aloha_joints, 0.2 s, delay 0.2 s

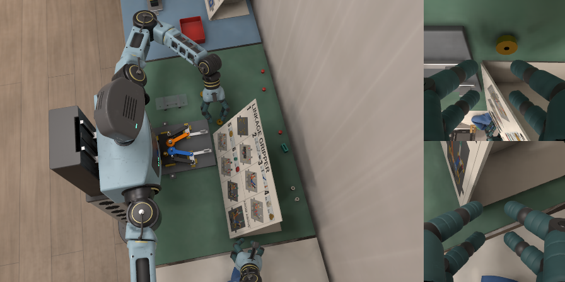R joints 87 102 -96 110 -56 71 -156, 369 -361 66, 11 59 -80, 92 -36 -13, 20, tips 19 -19 131, 19 18 130, -19 18 130, -19 -18 130. L joints 45 76 -52 131 -78 65 46, 357 150 63, 0 -57 -82, 100 -1 0, 31, tips 19 23 132, 19 -24 131, -19 -24 131, -19 24 131. Torso joints 622. Base. Camera 251 -460 1371, 5 36 -93, 98 -18 -2
[0.792, 1.322, -0.916, 2.282, -1.365, 1.140, 0.799, 0.28, 0.019, 0.023, 0.132, 0.019, -0.024, 0.131, -0.019, -0.024, 0.131, -0.019, 0.024, 0.131, 1.525, 1.773, -1.680, 1.928, -0.976, 1.246, -2.727, 0.18, 0.019, -0.019, 0.131, 0.019, 0.018, 0.130, -0.019, 0.018, 0.130, -0.019, -0.018, 0.130, 0.622, 0.000, 0.000, 0.000]

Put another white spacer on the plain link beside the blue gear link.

[0.792, 1.322, -0.916, 2.282, -1.365, 1.140, 0.799, 0.28, 0.019, 0.024, 0.132, 0.019, -0.024, 0.131, -0.019, -0.024, 0.131, -0.019, 0.024, 0.131, 1.493, 1.534, -1.686, 1.658, -0.833, 1.014, -2.800, 0.19, 0.019, -0.019, 0.131, 0.019, 0.019, 0.131, -0.019, 0.019, 0.131, -0.019, -0.019, 0.131, 0.622, 0.000, 0.000, 0.000]
